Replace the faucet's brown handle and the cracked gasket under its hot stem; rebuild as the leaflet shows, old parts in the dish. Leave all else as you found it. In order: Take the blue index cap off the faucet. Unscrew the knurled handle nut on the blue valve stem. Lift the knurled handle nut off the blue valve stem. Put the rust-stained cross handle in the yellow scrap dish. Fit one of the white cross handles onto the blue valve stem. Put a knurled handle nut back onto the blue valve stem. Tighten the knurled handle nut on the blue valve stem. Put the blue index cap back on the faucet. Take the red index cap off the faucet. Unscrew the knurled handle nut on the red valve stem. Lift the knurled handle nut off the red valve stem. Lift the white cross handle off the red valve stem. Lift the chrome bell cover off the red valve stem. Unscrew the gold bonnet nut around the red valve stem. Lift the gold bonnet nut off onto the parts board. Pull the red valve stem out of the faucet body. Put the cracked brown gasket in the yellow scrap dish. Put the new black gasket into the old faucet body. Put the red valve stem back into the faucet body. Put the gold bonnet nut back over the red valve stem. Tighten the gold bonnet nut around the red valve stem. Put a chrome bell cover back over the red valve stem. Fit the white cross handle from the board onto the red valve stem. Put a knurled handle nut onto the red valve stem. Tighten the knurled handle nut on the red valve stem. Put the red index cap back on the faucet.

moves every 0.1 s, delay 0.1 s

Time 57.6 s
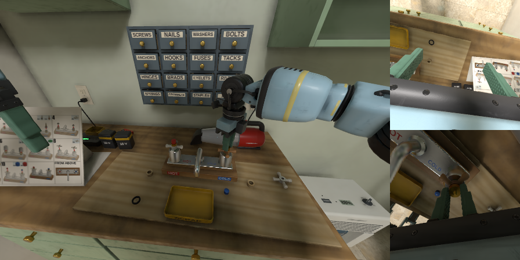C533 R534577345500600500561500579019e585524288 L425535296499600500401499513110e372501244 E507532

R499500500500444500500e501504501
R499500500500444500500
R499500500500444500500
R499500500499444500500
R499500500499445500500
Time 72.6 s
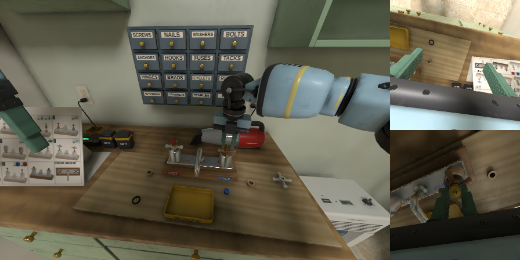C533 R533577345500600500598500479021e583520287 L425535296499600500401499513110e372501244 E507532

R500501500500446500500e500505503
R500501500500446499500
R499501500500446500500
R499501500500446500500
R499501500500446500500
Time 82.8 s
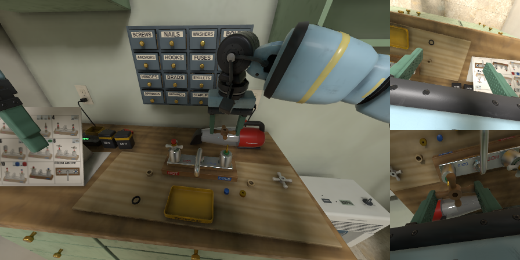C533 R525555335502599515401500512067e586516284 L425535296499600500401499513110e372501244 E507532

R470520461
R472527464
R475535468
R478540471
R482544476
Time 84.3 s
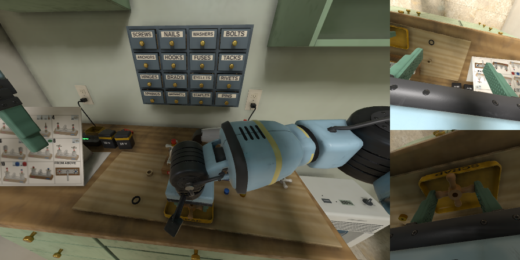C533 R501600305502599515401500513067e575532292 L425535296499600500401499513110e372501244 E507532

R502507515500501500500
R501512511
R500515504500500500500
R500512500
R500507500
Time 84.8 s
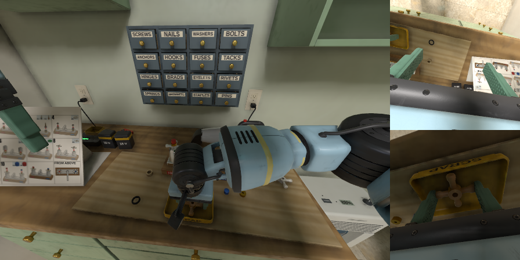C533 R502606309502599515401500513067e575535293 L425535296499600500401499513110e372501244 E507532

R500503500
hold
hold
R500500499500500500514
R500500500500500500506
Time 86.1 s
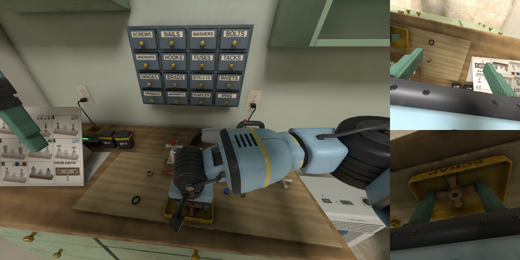C533 R502607309502599515401500513073e575537293 L425535296499600500401499513110e372501244 E507532

R512469504499500500500
R525466507498500500500
R537470511498500500500e536483488
R546479513497500500500
R550486514
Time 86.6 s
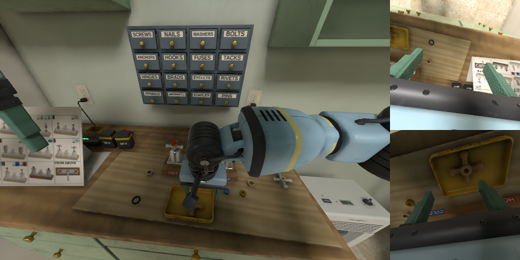C533 R511592312502599513401500513081e585529289 L425535296499600500401499513110e372501244 E507532

R552491515498500500500
R553494516498500500500
R552497515497500500500
R552499515e532505481
R552501515498500500500e528503481
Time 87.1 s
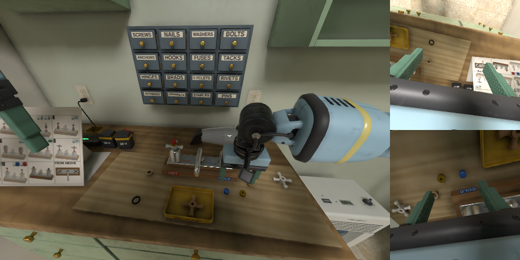C533 R539587319501600508401500513081e607530280 L425535296499600500401499513110e372501244 E507532

R552504515498500500500
R552506515498501500500
R552509515498501499500
R551512514498500499500
R549517513498500500500
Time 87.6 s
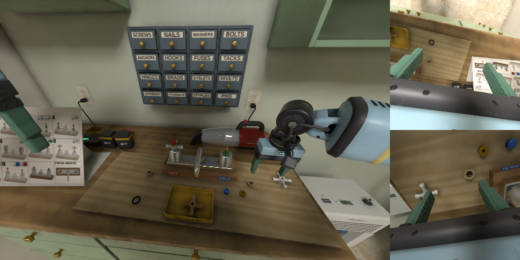C533 R565589326500600505401500513081e621534270 L425535297499600500401499513110e372501244 E507532

R545522512498500500500
R532525509498500500500e506509495
R517523505498500500500
R507513502
hold
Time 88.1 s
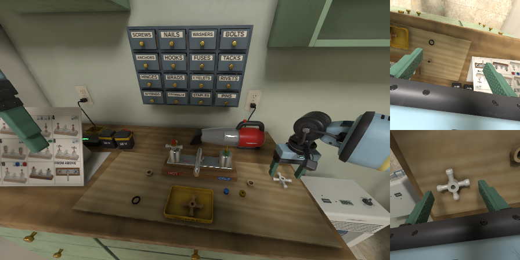C533 R587601332500600500401500513081e625540266 L425535296499600500401499513110e371501244 E507532

hold
hold
R500509501
R500516501500501500500
R500516501
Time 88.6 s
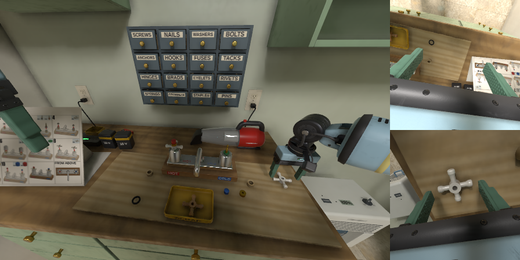C533 R588604332500600500401500513081e626541266 L425535296499600500401499513110e372501244 E507532

R500510500
R500505500
R500501500
hold
R500500500500500500480
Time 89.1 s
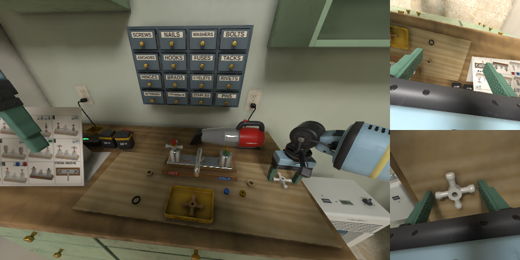C533 R588609333500600500401500514081e625544266 L425535296499600500401499513110e372501244 E507532

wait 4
R500500500500500500492
hold
hold
R500497500
R500491500
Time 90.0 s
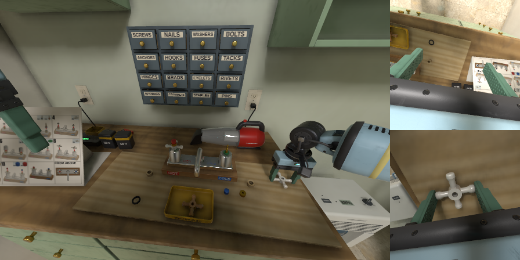C533 R588609333500600500401500514067e625544266 L425535296499600500401499513110e372501244 E507532

R497476501
R493462502
R484454505
R476453507
R467457509e478477516
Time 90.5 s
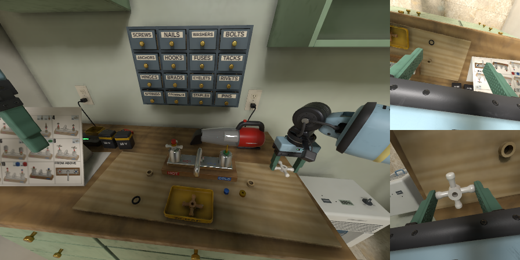C533 R583591334500600500401500514067e624538268 L425535296499600500401499513110e372501244 E507532

R462462510e473478519
R457467512e469481520
R453473512
R451478513
R450483513
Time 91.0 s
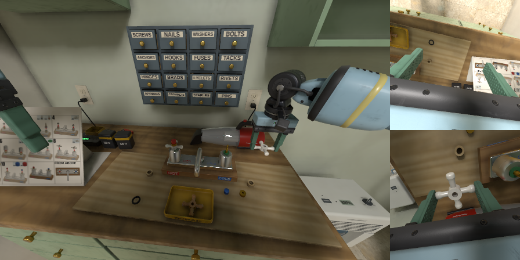C533 R561573340500600500401500514067e608527278 L425535296499600500401499513110e372501244 E507532

R449488514
R450493513
R459501510
R471505507
R486505504
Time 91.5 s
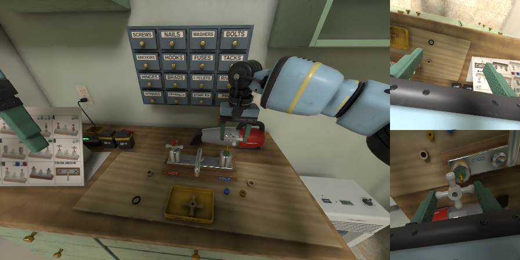C533 R536569346500600499401500514067e586525288 L425535296499600500401499513110e372501244 E507532

R496502502
hold
hold
R499503495
R499508492e508499498
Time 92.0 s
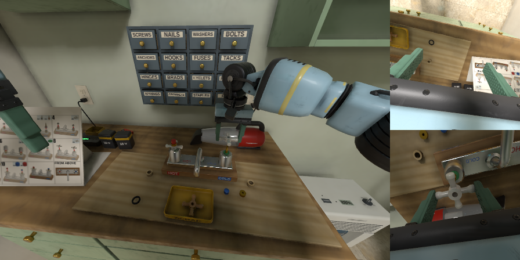C533 R534570347500600500401500514067e583526289 L425535296499600500401499513110e372501244 E507532

R500516494
R500520498
R500515499
R500506500
hold
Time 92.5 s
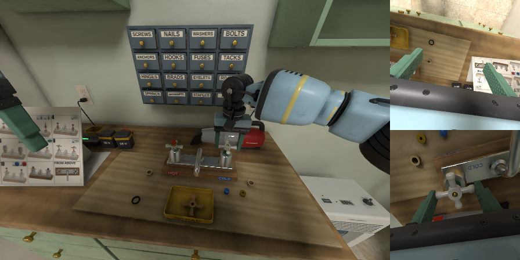C533 R534577345500600500401500514067e585528289 L425535296499600500401499513110e372501244 E507532

hold
hold
R500502500
R500504500
R500505500
R500505500
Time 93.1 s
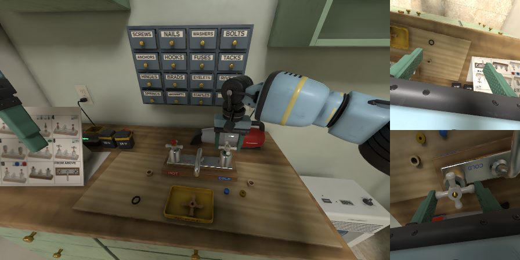C533 R534579345500600500401500514067e586528289 L425535296499600500401499513110e372501244 E507532

R500506500
R500506500
R500506500
R500505500
R500503500
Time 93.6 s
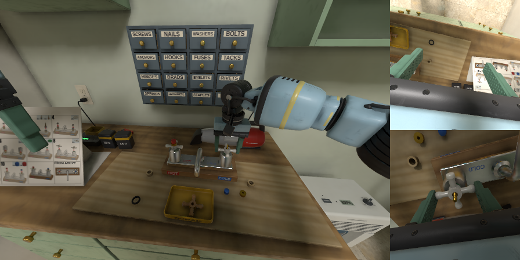C533 R534582345500600500401500514067e586530289 L425535296499600500401499513110e372501244 E507532

hold
hold
R500501500500499500514
hold
R500501500500500500500
hold
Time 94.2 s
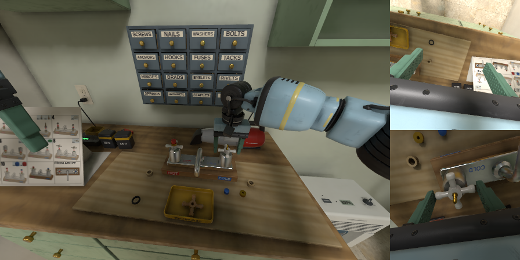C533 R534582345500600500401500513081e586530289 L425535296499600500401499513110e372501244 E507532

hold
hold
R500485500
R501470499500500500460
R504462492500500500460
R508464483500500500460
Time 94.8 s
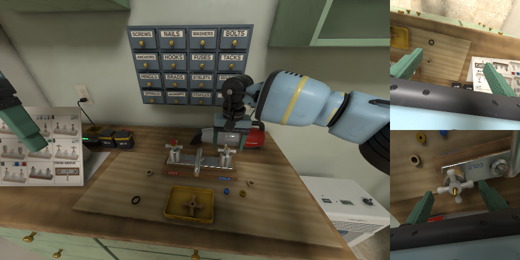C533 R534578345500600500401500513081e586527288 L425535296499600500401499513110e372501244 E507532

R514480471500500500471
R518501462e537495484
R518522463e538504484
R516535468e532512488
R512545474e526518492
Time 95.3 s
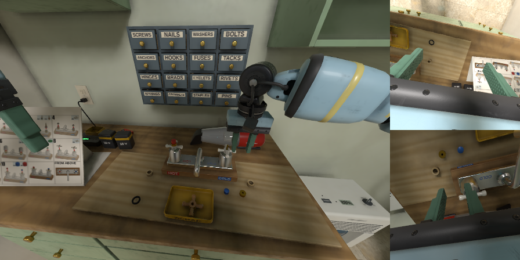C533 R540569331500600501401500513034e600523281 L425535296499600500401499513110e372501244 E507532

R509546480
R507550486
R504548491
R502541494
R501529497
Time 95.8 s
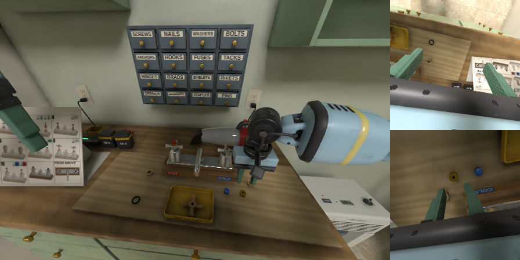C533 R545593320500600500401500513034e610534279 L425535296499600500401499513110e372501244 E507532

R501515499
R500505500
hold
hold
R500504500
R500509500
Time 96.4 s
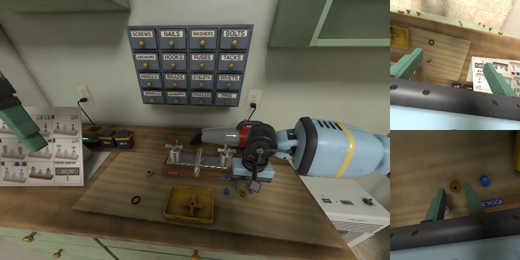C533 R546604319500600500401500513034e610538279 L425535296499600500401499513110e372501244 E507532

R500511500
R500509500
R500505500
hold
hold
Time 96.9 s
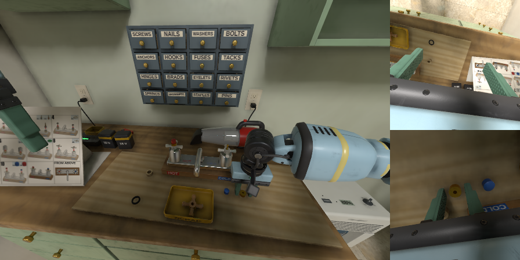C533 R546608319500600500401500513034e610541280 L425535296499600500401499513110e372501244 E507532

R500500500500500500466
hold
hold
hold
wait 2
R500497500
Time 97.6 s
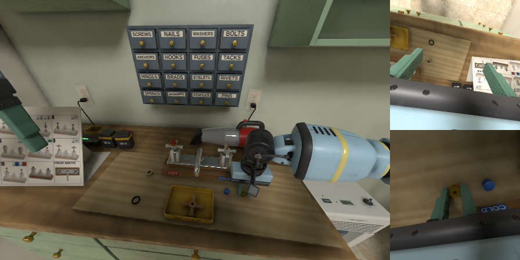C533 R546608319500600500401500513021e610541280 L425535296499600500401499513110e372501244 E507532

R500492500500499500500e500493499
R499479501500496500500e500486498
R498466503500493500500
R497457507500491500500
R495454512500491500500
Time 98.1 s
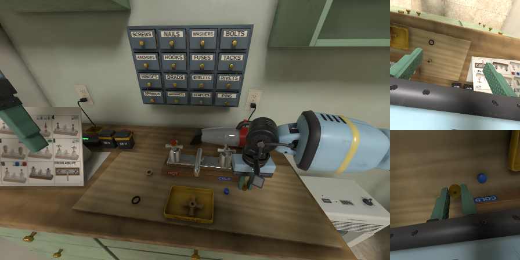C533 R545597320500600500400500506021e610536279 L425535296499600500401499513110e372501244 E507532

R492455517500491500500
R489458522500491500500
R487462527500491500500e473483511
R486467532500491500500e468486512
R484474536500491499500e462489513
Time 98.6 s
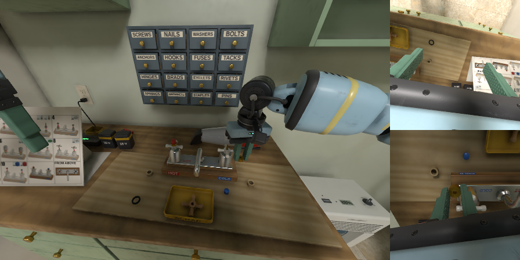C533 R540574331500600500401500489021e601527282 L425535296499600500401499513110e372501244 E507532

R483483537501491499500
R485495530501491500500
R490505521501491500500
R496505511501494500500
R499502504
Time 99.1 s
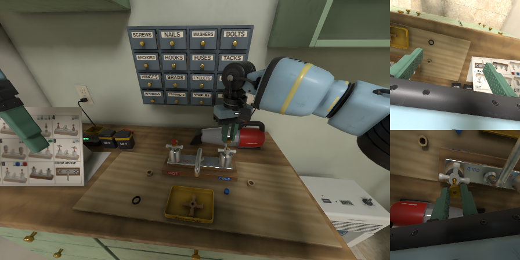C533 R533570347500600500404500472021e583525289 L425535296499600500401499513110e372501244 E507532

hold
hold
R501504496500494500500
R502507493500488500500
R502505495500491500500
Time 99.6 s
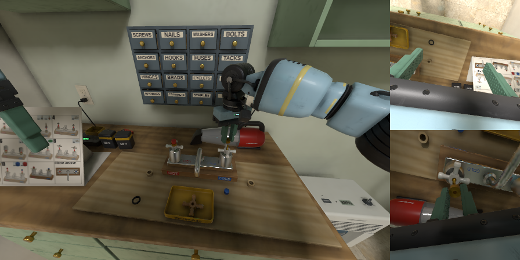C533 R533571346500600500406500466021e583526289 L425535296499600500401499513110e372501244 E507532

hold
hold
hold
R500502500
R500504500
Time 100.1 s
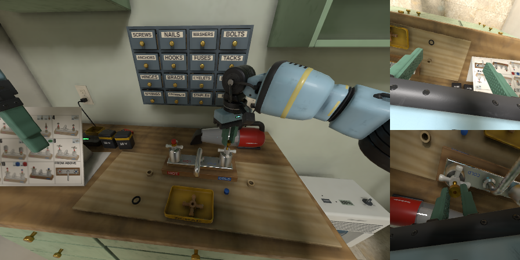C533 R533572345500600500408500461021e585527289 L425535296499600500401499513110e372501244 E507532

R500505500
R500504500
R500505500500499500500
R500506500
R500505500
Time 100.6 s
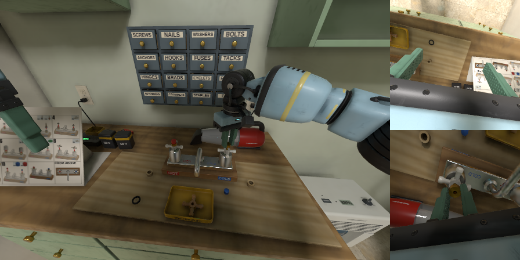C533 R533575345500600500408500460021e585528289 L425535296499600500401499513110e372501244 E507532

R500505500
R500505500
R500505500
R500504500
hold
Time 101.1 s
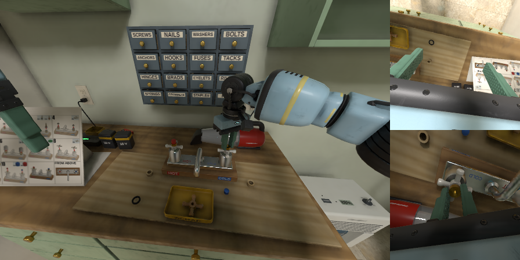C533 R534577345500600500408500460021e585529289 L425535296499600500401499513110e372501244 E507532

hold
R500501500500523500500
R500501500500547500500
R500501500500555500500
R500501500500555500500e499492498
R500501500500555500500
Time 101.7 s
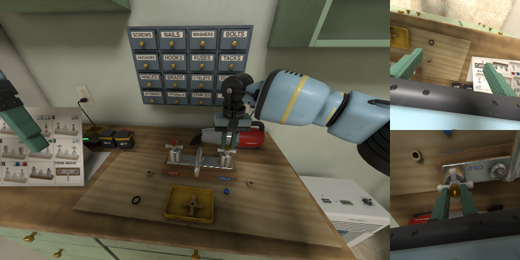C533 R534577345500600500401500513021e585529289 L425535296499600500401499513110e372501244 E507532

R500501500500555500500
R500501500500553500500
R500501500500553500500
R500501500500554500500
R500501500501554500500e499493498
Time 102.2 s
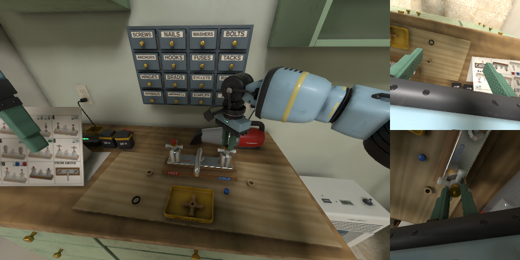C533 R534577345500600500450500587021e585525288 L425535296499600500401499513110e372501244 E507532

R500501500501553500500
R500501500500554500500
R500501500500554500500e498492497
R500501500500554500500
R500501500500553500500
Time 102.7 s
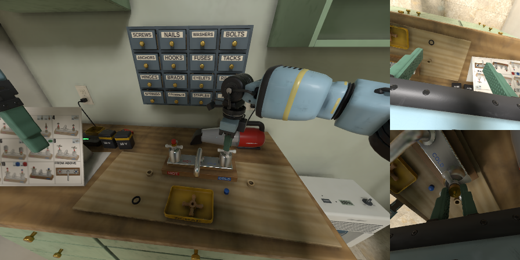C533 R534577345500600500547500588021e584522287 L425535296499600500401499513110e372501244 E507532

R500501500500553500500
R501501500500554500500e497489496
R501501500500554500500
R501501500500553500500
R501501500500554500500
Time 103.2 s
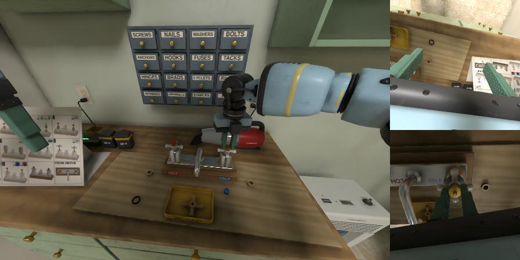C533 R534577345500600500600500498021e582517286 L425535296499600500401499513110e372501244 E507532

R501501500500554500500
R501501500500553500500
R501501500500553500500
R501501501500546499515
R501501500500508499507
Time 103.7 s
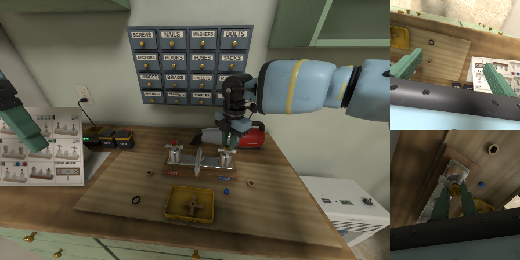C533 R533577345499600500552500414020e580513285 L425535296499600500401499513110e372501244 E507532

R500500500500468500500e502503501
R500500500500449500500
R500499500500445500500
R500499500500444500500
R500500500500444500500
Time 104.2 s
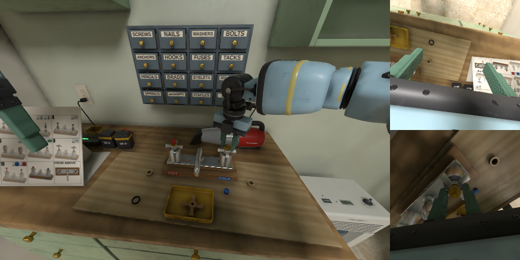C533 R533577345500600500585500447027e581515285 L425535296499600500401499513110e372501244 E507532

R500501500500444500500
R500501500500445500500e503506502
R500500500500445500500
R499500500500445500500
R500501500499444499500
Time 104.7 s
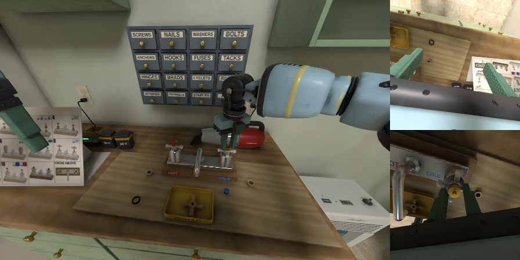C533 R534577345500600500589500547027e583519287 L425535296499600500401499513110e372501244 E507532

R500500501500445499500
R500500500500445500500
R500500499500445500500e503505501
R500500500500444500500
R499500500499444500500
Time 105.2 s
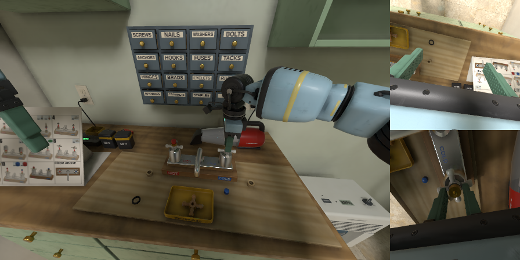C533 R534577345500600500505500600027e585524288 L425535296499600500401499513110e372501244 E507532

R500500500499444500500
R500500500500444500500
R500500500500445500500e500502501
R500500500500445500500
R499499500500445500500
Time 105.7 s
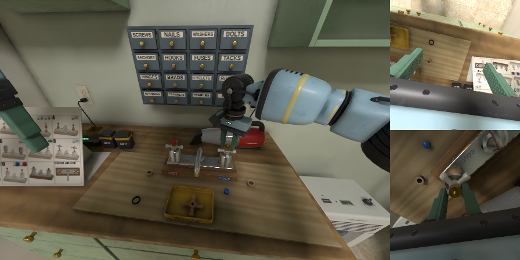C533 R534577345500600500416500554027e585527289 L425535296499600500401499513110e372501244 E507532

R500500500500445500500
R500501500500444499500
R500500500500448500500
R500500500500467500500
hold
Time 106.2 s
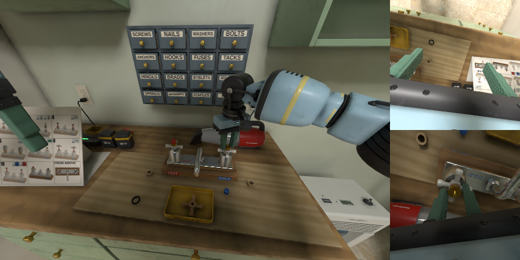C533 R533577345500600500406500465027e586530289 L425535296499600500401499513110e372501244 E507532

hold
hold
R500500500500523500472e498495500
R500500500500546500500
R500500500500555500500
